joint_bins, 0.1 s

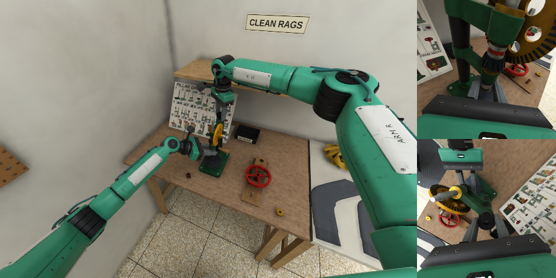R joints 99 17 -102 61 -78 86 -70, 746 -114 283, 0 0 -100, 92 38 0, 37. L joints 43 17 -49 80 87 -49 -51, 668 -73 134, 18 -89 -41, -98 -20 0, 27. Torso joints 675. Head -5 42. Camera 140 -7 692, 74 -6 -67, -9 -100 0

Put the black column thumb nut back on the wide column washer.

129 128 127 128 129 127 171 1 128 128 128 128 128 128 128 0 128 128 128
